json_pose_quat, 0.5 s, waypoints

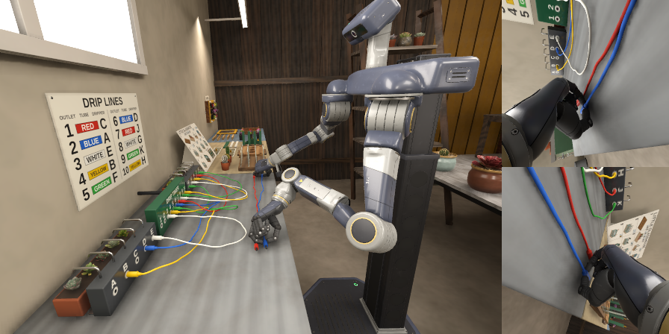R 409 -427 1, -2 -65 -76, 100 -3 0, 1, tips 17 35 106, 18 59 107, 7 44 65, -10 41 57, -22 41 52. L 417 215 2, -4 65 -76, -100 -8 -1, 1, tips 17 -36 106, 18 -60 108, 7 -43 65, -10 -41 58, -21 -40 53. Base. Camera 435 846 458, 3 -95 -30, -100 -2 -4
{"right": {"position": [0.409, -0.427, 0.001], "rotation": [0.243, 0.673, 0.652, -0.249], "gripper": 0.001, "thumb": [0.017, 0.035, 0.106], "index": [0.018, 0.059, 0.107], "middle": [0.007, 0.044, 0.065], "ring": [-0.010, 0.041, 0.057], "little": [-0.022, 0.041, 0.052]}, "left": {"position": [0.417, 0.215, 0.002], "rotation": [0.240, -0.689, 0.636, 0.252], "gripper": 0.001, "thumb": [0.017, -0.036, 0.106], "index": [0.018, -0.060, 0.108], "middle": [0.007, -0.043, 0.065], "ring": [-0.010, -0.041, 0.058], "little": [-0.021, -0.040, 0.053]}, "base": [0.000, 0.000, 0.000]}

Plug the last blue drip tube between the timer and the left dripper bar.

{"right": {"position": [0.408, -0.425, 0.025], "rotation": [0.244, 0.673, 0.652, -0.250], "thumb": [0.018, 0.040, 0.103], "index": [0.019, 0.054, 0.105], "middle": [0.007, 0.045, 0.062], "ring": [-0.010, 0.042, 0.056], "little": [-0.021, 0.041, 0.051]}, "left": {"position": [0.415, 0.214, 0.025], "rotation": [0.238, -0.688, 0.636, 0.256], "gripper": 0.000, "thumb": [0.018, -0.040, 0.103], "index": [0.019, -0.053, 0.105], "middle": [0.007, -0.044, 0.063], "ring": [-0.010, -0.043, 0.056], "little": [-0.021, -0.041, 0.052]}}
